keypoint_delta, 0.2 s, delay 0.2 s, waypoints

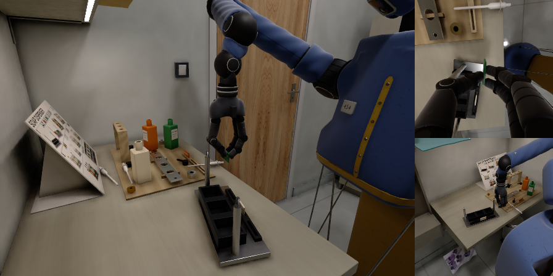R 61 263 661, 2 100 3, 94 -2 33, 0, tips 0 -10 175, 15 10 177, -15 10 177. Base. Camera 401, 0 31 95, 100 0 0

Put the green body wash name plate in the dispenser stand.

R509540431502500498502500498t500524486i500480491m500481491 B500500500
